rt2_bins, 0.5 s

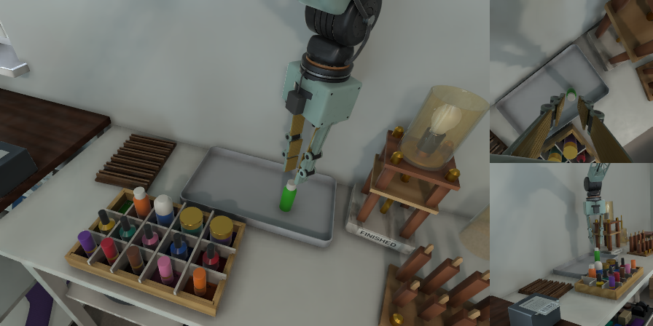R 976 -6 151, 0 0 -100, -17 -99 0, 35. Base. Camera 556 -288 589, 50 55 -67, 79 -61 9

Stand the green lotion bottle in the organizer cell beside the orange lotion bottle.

0 129 128 102 128 129 128 204 128 128 128
